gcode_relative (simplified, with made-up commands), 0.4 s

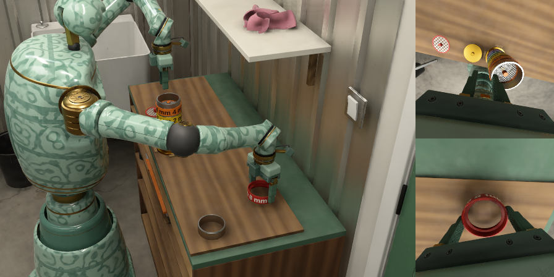R 600 -365 44, -1 -1 -100, 27 -96 1, 89. L 385 61 249, 0 -1 -100, 1 -100 1, 31. Base. Camera 76 -1545 1076, 23 80 -55, 96 -28 0

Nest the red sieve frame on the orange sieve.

T1 G91 G1 X-30.0 Y40.2 Z49.7 A0.0 B0.0 C0.0 S78.3
T2 G91 G1 X-2.1 Y74.2 Z-35.9
